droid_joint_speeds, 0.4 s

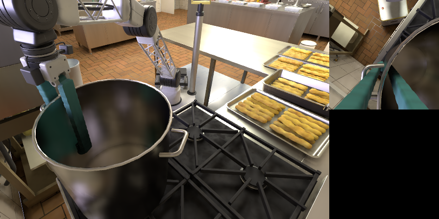R joints 14 38 42 -3 100 1, 996 -262 130, -2 -6 -100, 28 96 -6, 5. Torso joints 153. Camera 1361 56 589, -78 -6 -63, -8 100 -1

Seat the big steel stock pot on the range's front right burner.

[-0.03, 0.01, 0.03, -0.07, -0.02, 0.02, 1.00, -0.001]
